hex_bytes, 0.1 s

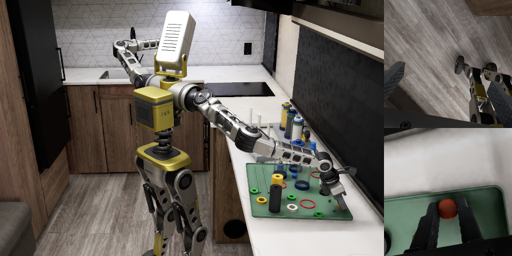R 572 834 1232, 46 89 1, 1 0 -100, 24. L -136 566 2191, 0 100 0, 68 0 -74, 110. Base. Camera 862, -1 38 93, 100 1 0

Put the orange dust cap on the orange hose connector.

8507AF7468188017D3DD8800800800800800800000800800800
